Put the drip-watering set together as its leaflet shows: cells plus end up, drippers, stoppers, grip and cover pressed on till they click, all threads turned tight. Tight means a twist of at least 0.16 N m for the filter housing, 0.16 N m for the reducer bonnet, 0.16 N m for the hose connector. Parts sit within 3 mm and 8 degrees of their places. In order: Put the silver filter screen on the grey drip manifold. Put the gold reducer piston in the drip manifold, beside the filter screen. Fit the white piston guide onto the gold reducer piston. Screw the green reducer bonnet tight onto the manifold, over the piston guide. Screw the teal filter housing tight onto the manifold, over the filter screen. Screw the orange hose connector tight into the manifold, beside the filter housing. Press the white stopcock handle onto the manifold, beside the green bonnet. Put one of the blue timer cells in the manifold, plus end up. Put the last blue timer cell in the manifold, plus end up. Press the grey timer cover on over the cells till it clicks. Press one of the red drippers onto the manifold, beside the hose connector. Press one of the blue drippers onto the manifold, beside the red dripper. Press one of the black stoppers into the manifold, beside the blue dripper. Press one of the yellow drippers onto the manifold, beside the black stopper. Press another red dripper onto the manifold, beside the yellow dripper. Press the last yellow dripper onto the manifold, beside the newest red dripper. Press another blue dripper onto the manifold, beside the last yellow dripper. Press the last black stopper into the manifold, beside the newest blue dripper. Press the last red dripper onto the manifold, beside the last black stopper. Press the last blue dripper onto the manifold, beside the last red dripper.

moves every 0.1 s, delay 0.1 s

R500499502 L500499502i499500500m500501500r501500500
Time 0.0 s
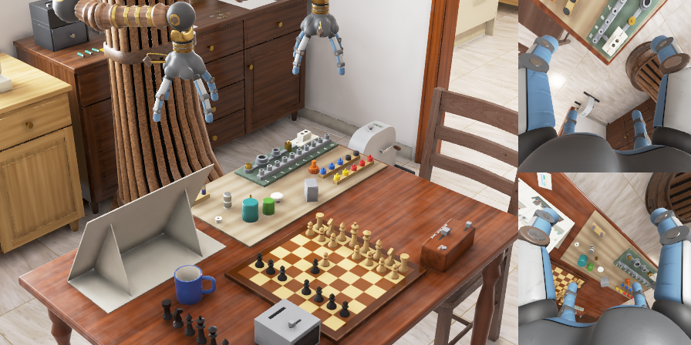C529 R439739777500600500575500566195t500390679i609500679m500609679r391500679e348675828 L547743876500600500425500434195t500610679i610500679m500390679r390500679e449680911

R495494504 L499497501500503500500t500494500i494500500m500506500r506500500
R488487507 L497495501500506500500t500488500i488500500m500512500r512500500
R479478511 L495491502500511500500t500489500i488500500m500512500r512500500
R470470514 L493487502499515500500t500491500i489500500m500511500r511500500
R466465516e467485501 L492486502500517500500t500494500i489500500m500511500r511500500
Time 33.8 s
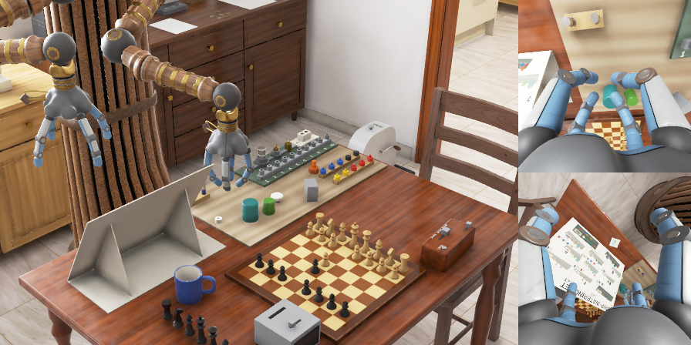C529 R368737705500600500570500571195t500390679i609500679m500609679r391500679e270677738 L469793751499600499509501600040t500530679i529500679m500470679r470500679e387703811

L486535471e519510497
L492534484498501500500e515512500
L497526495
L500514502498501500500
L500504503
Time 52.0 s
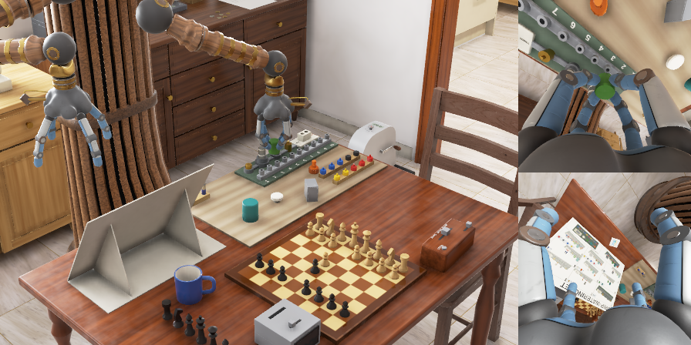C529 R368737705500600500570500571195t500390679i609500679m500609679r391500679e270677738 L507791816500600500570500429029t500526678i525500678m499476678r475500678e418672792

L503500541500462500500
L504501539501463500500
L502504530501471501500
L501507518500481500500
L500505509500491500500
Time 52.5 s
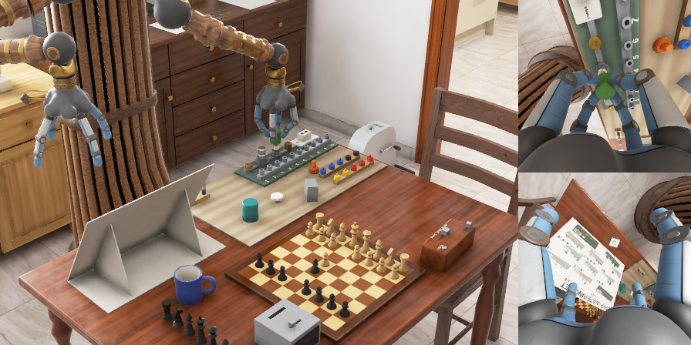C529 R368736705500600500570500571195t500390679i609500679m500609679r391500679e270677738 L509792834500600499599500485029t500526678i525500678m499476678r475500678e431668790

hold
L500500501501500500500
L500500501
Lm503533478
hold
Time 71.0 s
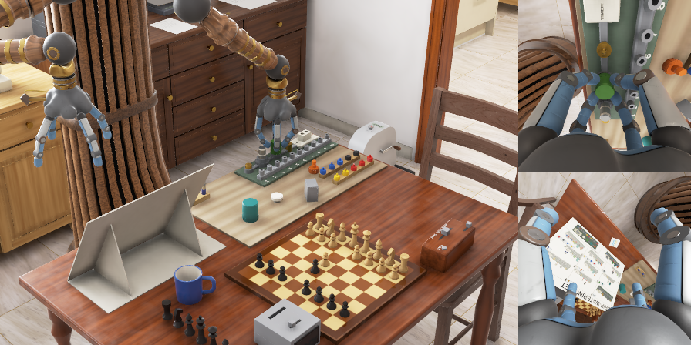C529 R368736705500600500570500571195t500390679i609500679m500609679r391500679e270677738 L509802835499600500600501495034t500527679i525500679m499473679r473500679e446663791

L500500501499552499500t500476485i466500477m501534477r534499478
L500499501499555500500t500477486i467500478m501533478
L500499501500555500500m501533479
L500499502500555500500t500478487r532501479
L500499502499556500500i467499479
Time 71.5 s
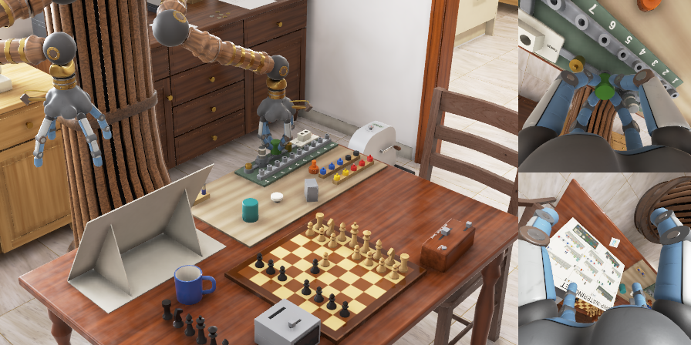C529 R368736705500600500570500571195t500390679i609500679m500609679r391500679e270677738 L509802835500600501552501414030t500525678i524501678m500475678r475499678e429682793

L500499502499556500500
L500499502499555500500
L500499502499555500500
L500499502499555500500
L500499502500556500500
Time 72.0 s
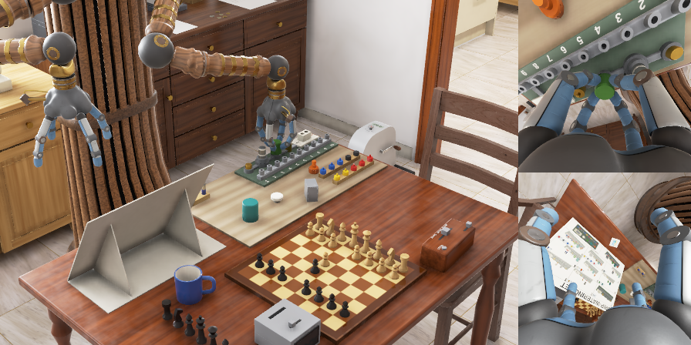C529 R368736705500600500570500571195t500390679i609500679m500609679r391500679e270677738 L509803835500600500451500413030t500525678i524501678m499475678r475500678e416703802

L500499502500555500500
L500499502499549500500
L500499502499542500500e493526522
L500499502499541500500e496520518
L500499502500547500500
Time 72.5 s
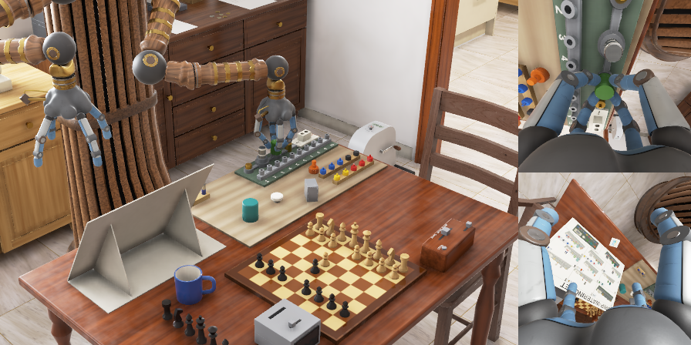C529 R368736705500600500570500571195t500390679i609500679m500609679r391500679e270677738 L509803835500600500401500488030t500525678i524501678m499475678r475500678e408723816

L500499502500553500500
L501499502500555500500
L501499502499555500500
L501499502499556501500
L501499502500556500500e509533545
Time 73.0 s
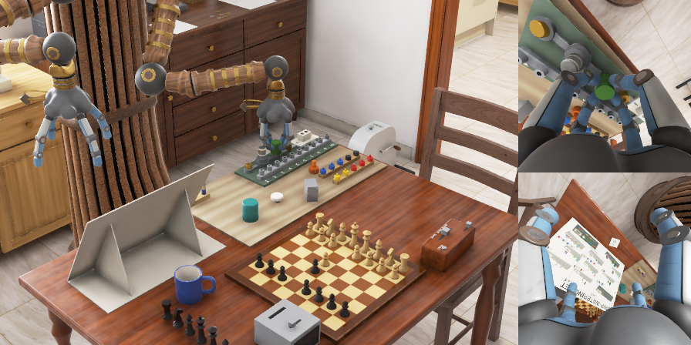C529 R368736705500600500570500571195t500390679i609500679m500609679r391500679e270677738 L509803835500600500437500577030t500525678i524501678m500475678r475500678e406741836

L501499502500555500500
L500499502499552500500
L500499502499544500500e510514527
L501499501499533501500e503501504
L501498501500522500500
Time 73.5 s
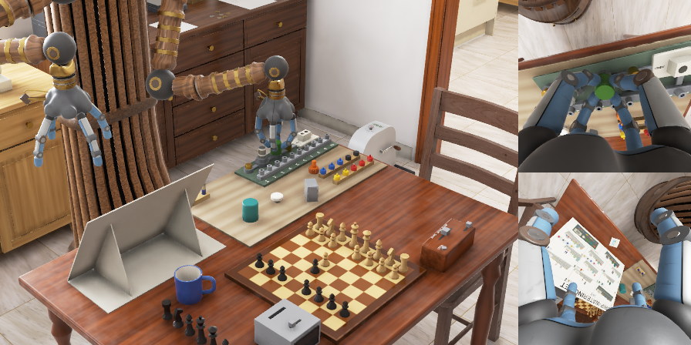C529 R368736705500600500570500571195t500390679i609500679m500609679r391500679e270677738 L509803835500600500525500597030t500525678i524501678m500475678r475499678e410756859

L500498501500513500500i467498479m502533479r532502480e502502504
hold
hold
hold
hold
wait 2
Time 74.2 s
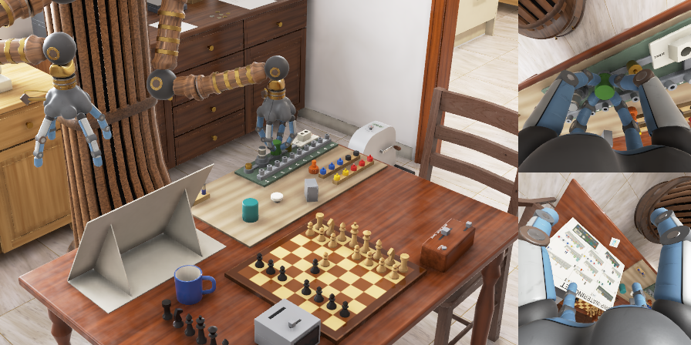C529 R368736705500600500570500571195t500390679i609500679m500609679r391500679e270677738 L509803835500600500540500592030t500525678i524501678m500475678r475500678e411756859

hold
L500497501
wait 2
Lt500485492i477498488m501522488r522502488
Lt500496499i494499498m500506498r506501498
L500498501500499500500t500501500i501500500m500499500r499500500
L500498501500497500500t500501500m500499500r499500500
L500499501500494500500t500502499i501500499m500498499r498500499
L500499501499489500500t500502499i502500499m500498499r498500499
L500499501499479500500t500504499i503500499m500496499r496500499
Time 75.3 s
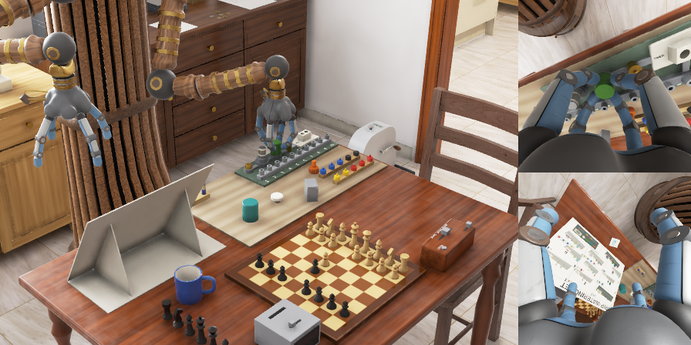C529 R368736705500600500570500571195t500390679i609500679m500609679r391500679e270677738 L509803835500600500536500593035t500528679i527501679m500472679r473499678e411755858

L500500501500468500500t500503500i503499499m500497500r497500500
L500500501501457500500t500501500r498500500
L500500501501450500500i503499500
L499499501501448500500t500501501m500499501r499500501e492466452
L499499501501447499500i502500501m500498501r498501501
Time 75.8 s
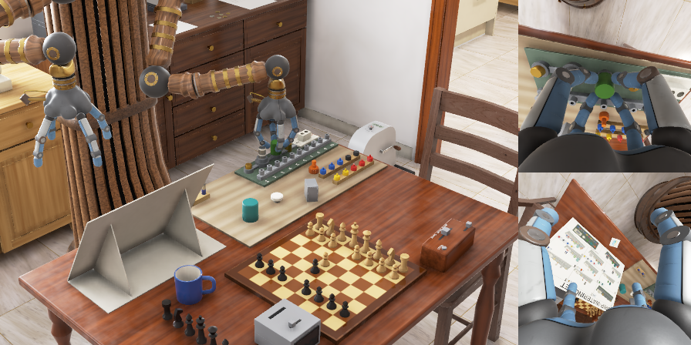C529 R368737705500600500570500571195t500390679i609500679m500609679r391500679e270677738 L509803835499600499471500596042t500531678i530501678m500469678r469499678e407745841

L500499501501447499500t500502501
L500500502501448500500
L500500501501448500500
L500499501501447500500
L500499501500447500500e510459467
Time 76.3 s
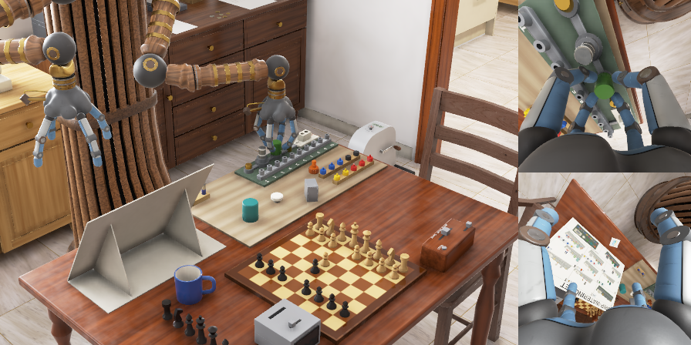C529 R368736705500600500570500571195t500390679i609500679m500609679r391500679e270677738 L509803835499600500404500527045t500532679i533501679m500468679r468500679e408725818

L500499501501448500500
L499499501501448500500
L499499501501447500500
L500499501501447499500
L500499501501448500500
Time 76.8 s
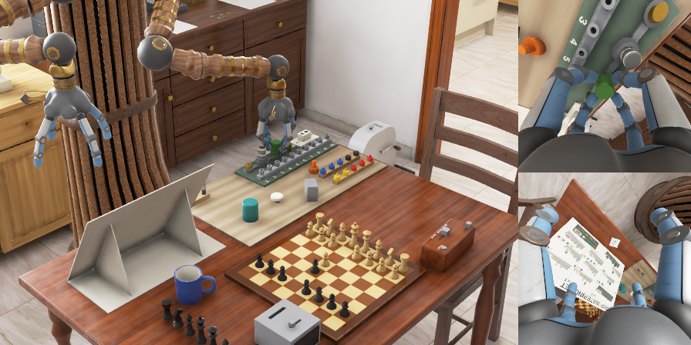C529 R368737705500600500570500571195t500390679i609500679m500609679r391500679e270677738 L509803835499600499426499433045t500533679i533501679m500468679r468500679e416704802

L500499501500448500500e522461482
L500499501500447500500
L500500502501447500500
L500500501501449500500
L499499501500457500500
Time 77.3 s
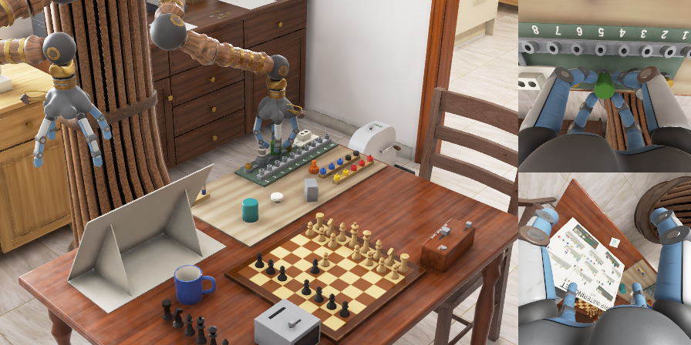C529 R368737705500600500570500571195t500390679i609500679m500609679r391500679e270677738 L509803835500600499517500401045t500533679i533501679m500468679r468500679e428684794

L500499501500466500500
L500499501501476500500
L499499501501485500500
hold
L500499501500499500500
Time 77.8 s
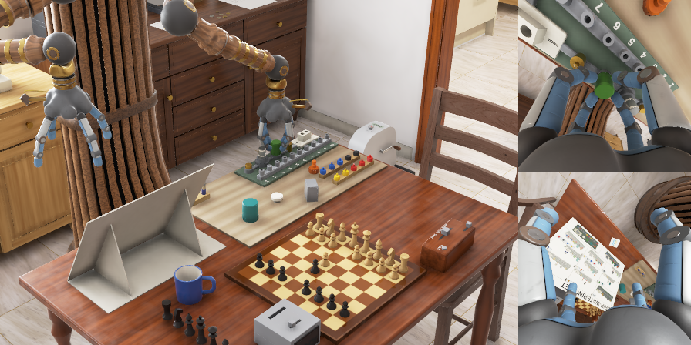C529 R368736705500600500570500571195t500390679i609500679m500609679r391500679e270677738 L509802835500600500569500427045t500533679i533501679m500468679r468500679e436673791

hold
hold
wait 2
L500501502
hold
L500501501
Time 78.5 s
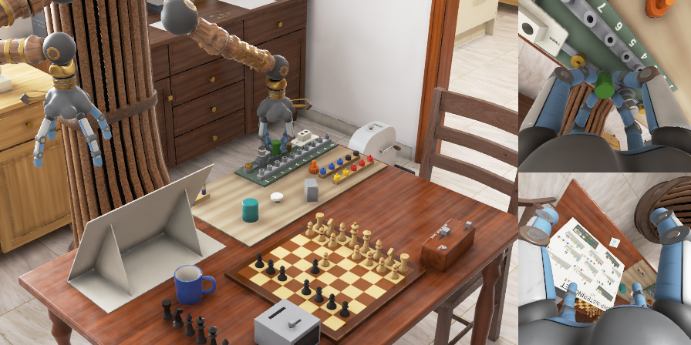C529 R368736705500600500570500571195t500390679i609500679m500609679r391500679e270677738 L509803835500600500569500428045t500533679i533501679m500468679r468500679e436673791

hold
hold
hold
Lt500495500i495499500m500505500r504500500
L500500501499502500500
L500500501499503500500t500495500m500505500r504500500
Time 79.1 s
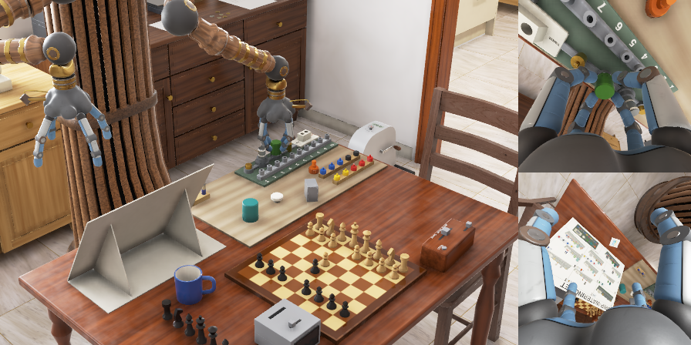C529 R368736705500600500570500571195t500390679i609500679m500609679r391500679e270677738 L509803835500600500569500428044t500532679i532500679m500468679r468500679e436673791

L500499502500504500500t500495500i495500500m500505500r505500500
L500499502500508500500t500495500i495500500m500501500
L500500502500512500500t500500499i495500500r505500500
L500500502500521500500t500498499i498501499m501503499r501500500
L499500501500531500500t500489495i486501493m501517493r514499493
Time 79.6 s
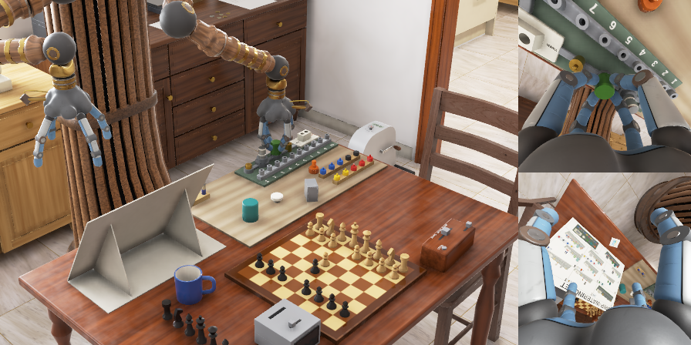C529 R368736705500600500570500571195t500390679i609500679m500609679r391500679e270677738 L509803835500600500559500419035t500527680i526499680m499472680r473501679e435676792

L500501501500543500500t500479489i473502484m500529484r527498484
L500500501499551500500t500473485i464502477m500536478r535498477
L500500502499555500500t500475485i465502477m499535477e476534512
L500500502499556500500
L500500502499555500500i466503478m500534478
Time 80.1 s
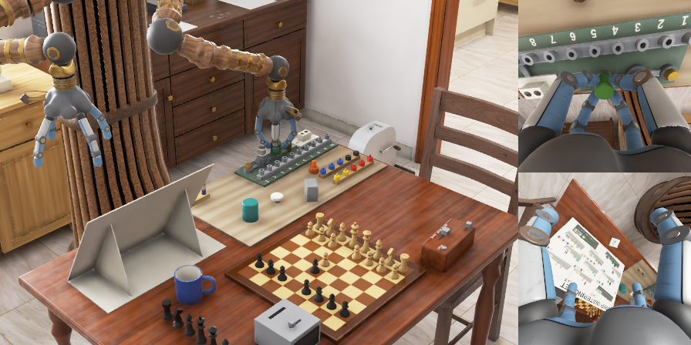C529 R368736705500600500570500571195t500390679i609500679m500609679r391500679e270677738 L509803835500600500481500402030t500524679i524498679m500475679r475501678e423691796

L500500502500555500500i466504478r533497478
L500499501500555500500
L500499502499556500500
L500499502499556500500
L500499502499557500500
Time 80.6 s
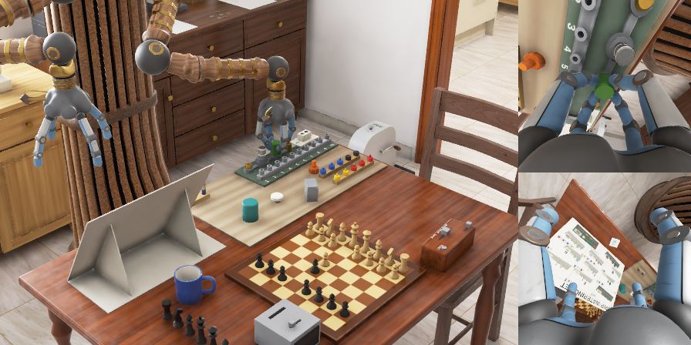C529 R368736705500600500570500571195t500390679i609500679m500609679r391500679e270677738 L509803835500600500405500468030t500524678i524498678m500475679r475501678e411713808

L500499501499548500500
L500499501500533500500e496521519
L500499501500523500500i466505478m499534478r533496478
L500499501499519500500
L500499501499519500500
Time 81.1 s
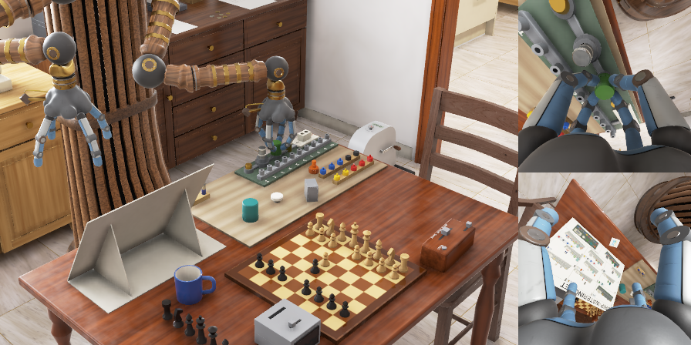C529 R368736705500600500570500571195t500390679i609500679m500609679r391500679e270677738 L509803835500600500410500544030t500524678i524498678m500475679r475501678e406729822

L500499501500520500500
L500499501500520500500
L500499501500519500500i466506478r534495478
L501499501499519500500
L501499501499520500500
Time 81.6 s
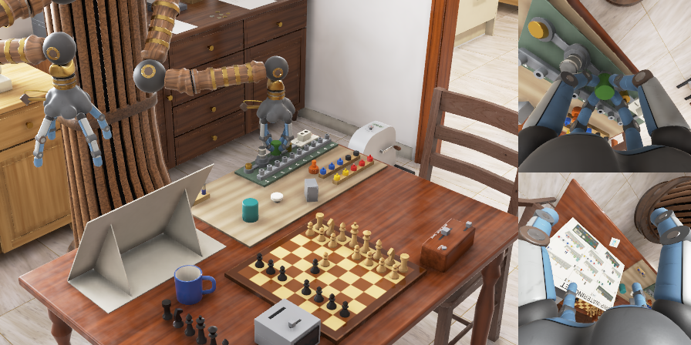C529 R368736705500600500570500571195t500390679i609500679m500609679r391500679e270677738 L509803835500600500432500573030t500524678i524498678m499475678r475502678e405737830

L500499501500520500500
L500499501500520500500i467508478m501533479r534493478
L501499501500521500500
L501499501499521500500e503511515
L501499502499517500500i467511478m504533479r534490478
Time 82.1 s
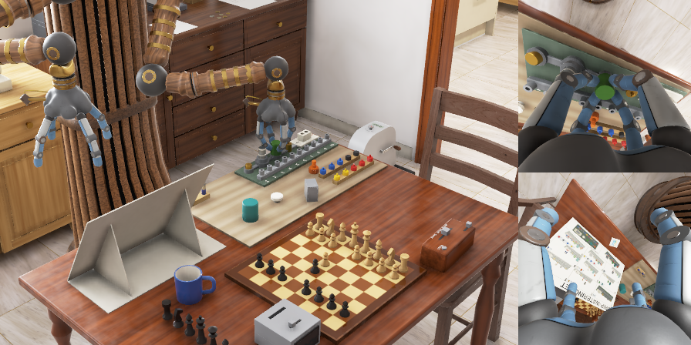C529 R368736705500600500570500571195t500390679i609500679m500609679r391500679e270677738 L509803835500600500463500593029t500524678i524497678m497475678r475504678e406744839

L501499501499512500500i468513478m506533479r534487477
L500500501500498500500i468516478m508533479r534485477
hold
Li468518478m510533479r534484477
hold
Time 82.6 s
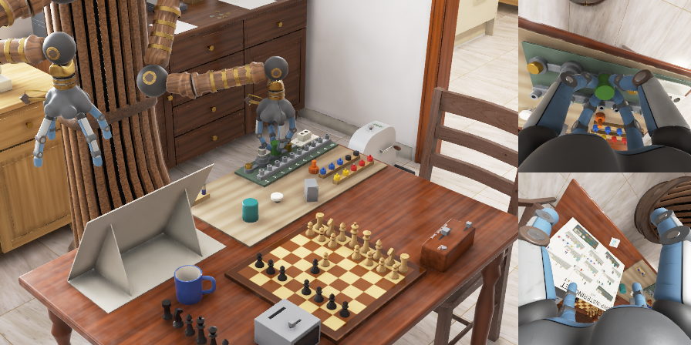C529 R368736705500600500570500571195t500390679i609500679m500609679r391500679e270677738 L509803835500600500472500596029t500524678i523495678m495476678r475505678e406745841

Lt499476486i468518478r534483477
Lt499482490i472511483m507526485r529490482
L500499501t500494497i491504496m503509496r510496496
L500498501t500501500i501500500m500499500r499500500
L500498501t500501500m500499500
L500496501t500501500i501501500m500499500r499499500
L500487501t500502499i502501499m500498499r498499499
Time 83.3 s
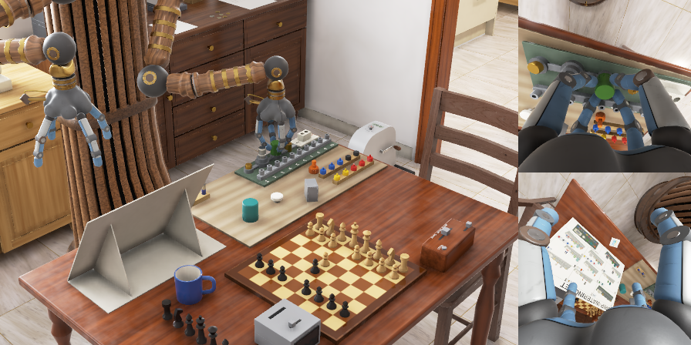C529 R368736705500600500570500571195t500390679i609500679m500609679r391500679e270677738 L509803835500600500473500596034t500527679i526494679m495473679r473506679e406745841

L499477500500499500500t500505499i506502499m501495499r495498499e501489484
L498473493500494500500t500512500i513504500m503488500r488496500e497471463
L496475482500487500500t500516501i517504501m504484501r484496501e494458451
L492484468500481500500t500515501i516503501m503484501r485497501e490458457
L489493456500477500500m502490500r490498500e486463468
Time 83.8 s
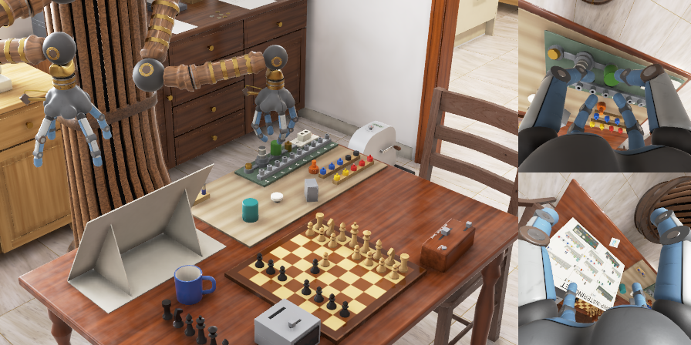C529 R368737705500600500570500571195t500390679i609500679m500609679r391500679e270677738 L508792829500600499460501592060t500541679i539499679m498461679r460502679e405735828

L488497451501476500500i505501500e486466475
L488498450501476500500m501498500r498499500
L488499450500476500500
L488499449499476500500
L487499449499476499500e493480489
